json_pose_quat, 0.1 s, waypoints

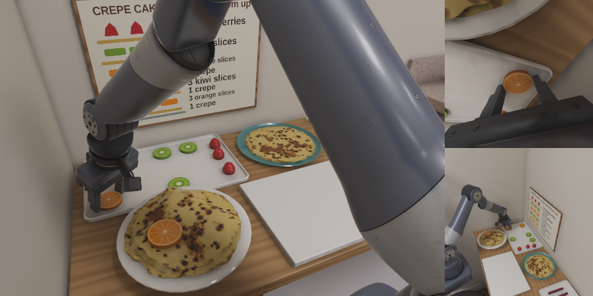R 621 141 20, 32 11 -94, -33 94 0, 55. Base. Camera 107 256 437, 64 -55 -53, -65 -76 -1
{"arm": {"position": [0.621, 0.141, 0.020], "rotation": [0.169, -0.165, 0.971, 0.026], "gripper": 0.055}, "base": [0.000, 0.000, 0.000]}

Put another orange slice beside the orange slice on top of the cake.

{"arm": {"position": [0.621, 0.141, 0.021], "rotation": [0.172, -0.162, 0.971, 0.027], "gripper": 0.053}}
